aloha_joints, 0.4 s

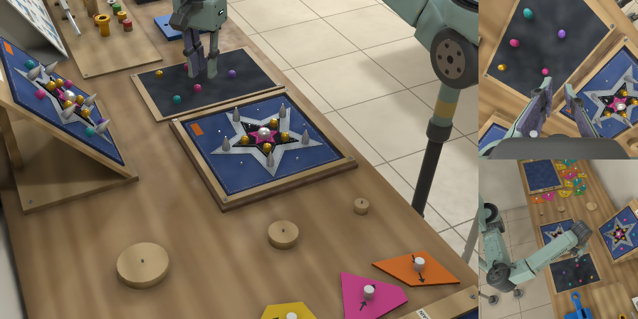R joints 88 104 -75 101 -73 101 -20, 616 -278 75, 0 1 -100, -59 81 1, 21. Torso joints 574. Base. Camera 979 637 681, -32 -69 -65, -90 44 -2
[1.543, 1.811, -1.314, 1.766, -1.269, 1.766, -0.344, 0.17, 0.574, 0.000, 0.000, 0.000]

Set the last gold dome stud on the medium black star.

[1.439, 1.775, -1.389, 1.426, -1.388, 1.777, -0.781, 0.17, 0.574, 0.000, 0.000, 0.000]
